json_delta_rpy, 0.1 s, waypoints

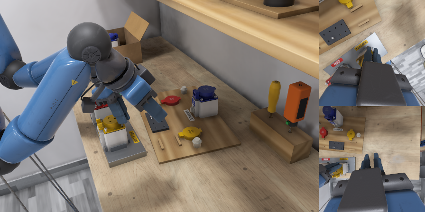R 439 -279 257, 53 8 -85, 14 -99 0, 15. L 401 -75 128, 22 -22 -95, -71 -71 0, 8. Base. Camera 264 -786 614, 28 79 -54, 92 -38 -7

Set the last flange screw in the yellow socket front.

{"right": {"position": {"x": 0.6, "y": 0.9, "z": 0.0}}, "left": {"position": {"x": 0.6, "y": -0.3, "z": -1.0}, "rotation": {"roll": 0.2, "pitch": 0.0, "yaw": -0.5}, "grip": 0.06}, "base": {"forward": 0.3, "left": -0.1, "turn_left": 0.0}}
